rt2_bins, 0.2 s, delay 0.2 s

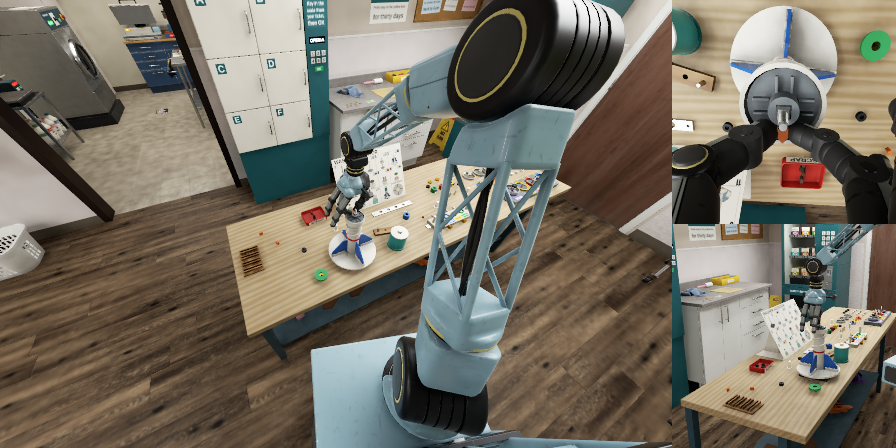R 645 36 264, 0 0 -100, -33 95 0, 8, tips 0 -18 175, 30 99 175, 0 14 177, -30 94 176. Base. Camera 19 192 876, 67 -10 -74, -14 -99 0

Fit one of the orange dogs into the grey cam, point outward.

0 128 128 139 128 128 128 232 128 128 128 128 128 128 128 128 128 128 128 128 128 128 128
